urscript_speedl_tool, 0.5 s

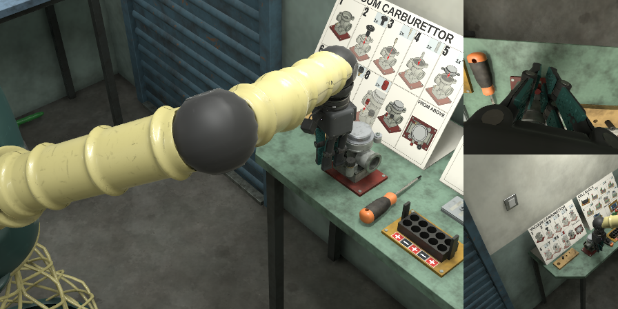R 164 968 1104, 0 100 -1, -41 1 91, 11. Camera 1051, -3 65 76, 100 5 0

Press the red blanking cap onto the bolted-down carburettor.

speedl(in_tool([-0.001, 0.000, 0.000, 0.00, 0.00, 0.00]), a=5)
rq_move(200)
